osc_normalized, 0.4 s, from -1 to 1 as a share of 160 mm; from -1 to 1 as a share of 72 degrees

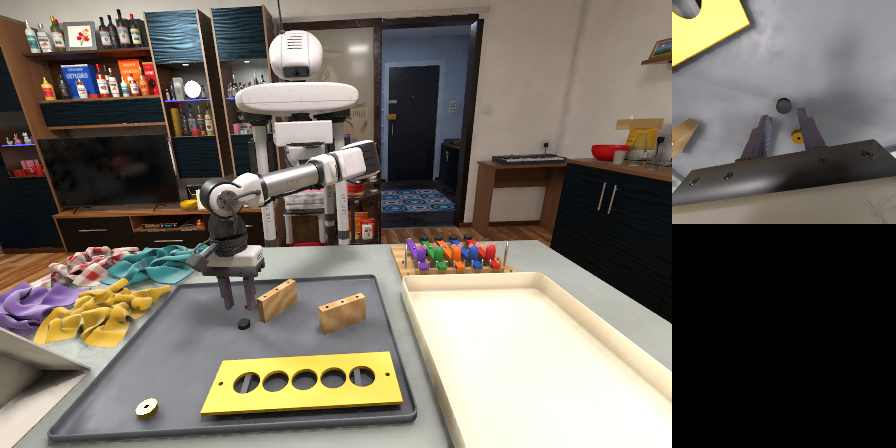R 752 -227 62, 0 1 -100, -36 -93 -1, 37. Base. Camera 1324 -145 411, -92 21 -33, 23 97 -4

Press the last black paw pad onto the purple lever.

[0.000, -0.002, -0.221, -0.006, 0.002, 0.000, 0.32, 0.000, 0.000, 0.000]
